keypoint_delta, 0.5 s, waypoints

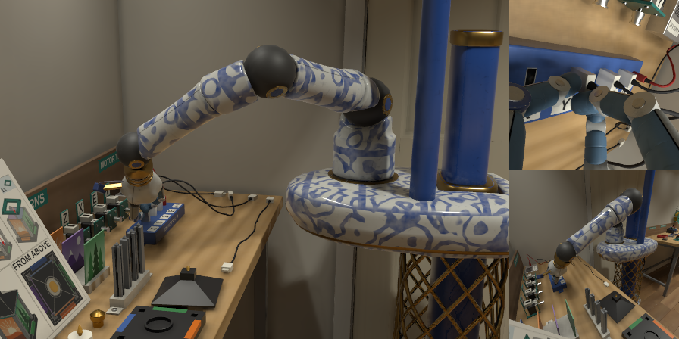R -258 440 1373, -7 71 70, 34 -65 68, 8, tips 0 -21 147, -7 -9 134, -2 3 142. Base. Camera 510, 0 25 97, 100 0 0

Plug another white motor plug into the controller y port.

R501490494491516484507486515t500499500i527520513m481508505 B500500500
